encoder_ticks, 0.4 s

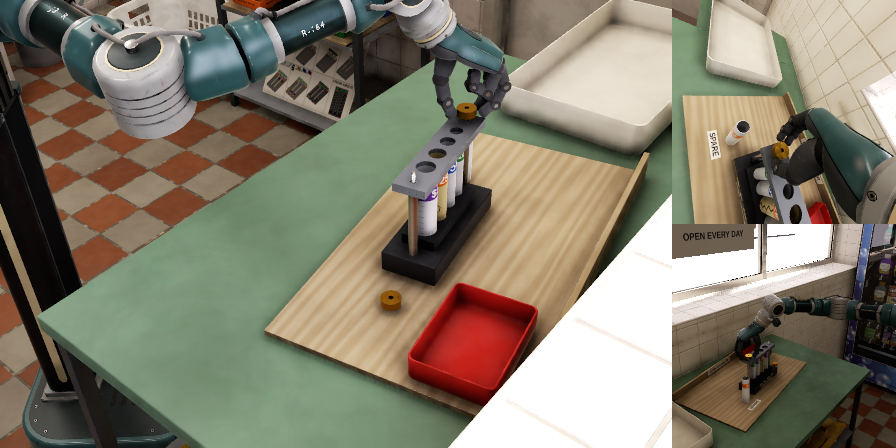R joints 77 47 -69 77 70 -64 14, 689 -242 180, -1 -1 -100, 97 24 -2, 29, tips 15 25 124, 24 68 125, 6 69 125, -10 43 55, -22 42 51. Torso joints 695. Base. Camera 530 -1220 748, -3 79 -61, 100 -1 -5
2930,2586,1265,2923,2839,1314,2213,29,15,25,124,24,68,125,6,69,125,-10,43,55,-22,42,51,695,0,0,2048

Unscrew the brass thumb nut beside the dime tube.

2952,2486,1226,2936,2548,1033,2871,32,15,24,123,24,70,125,6,70,125,-10,40,64,-21,38,57,695,0,0,2048
